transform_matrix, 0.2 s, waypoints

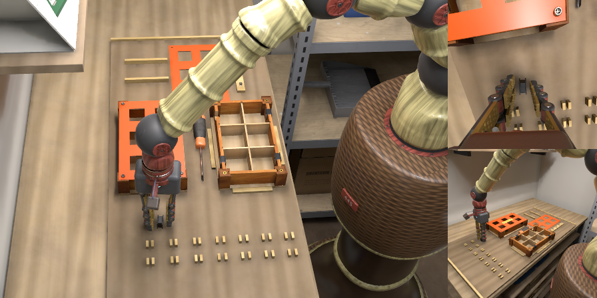R 659 -120 37, 0 0 -100, -87 49 0, 27. Base. Camera 978 623 1208, -35 -55 -75, -87 48 5
matrix: -0.494 -0.869 0.002 0.659 -0.869 0.494 0.000 -0.120 -0.001 -0.002 -1.000 0.037; gripper: 0.027
base: 0.000 0.000 0.000

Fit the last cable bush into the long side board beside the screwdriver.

matrix: -0.494 -0.869 0.003 0.659 -0.869 0.494 0.000 -0.121 -0.002 -0.003 -1.000 0.037; gripper: 0.000
base: 0.001 0.000 0.000
